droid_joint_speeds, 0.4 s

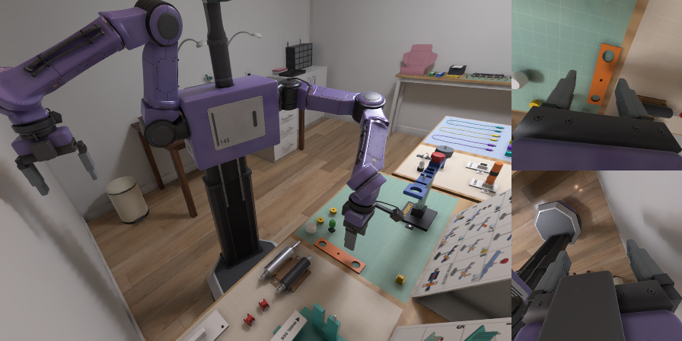R joints 170 -20 -71 128 41 -82 -55, 204 -487 397, 0 0 -100, 0 -100 0, 94. L joints 83 40 80 92 -69 -91 -82, 523 164 94, -1 0 -100, 30 -95 0, 64. Torso joints 788. Base. Camera 850 -295 682, -77 36 -53, 48 87 -10

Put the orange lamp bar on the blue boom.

[0.00, 0.00, 0.00, 0.00, 0.00, 0.00, 0.00, 0.00, -0.08, -0.09, -0.03, -0.11, -0.08, 0.10, -0.05, 0.32, 0.000, 0.000, 0.000, 0.000]
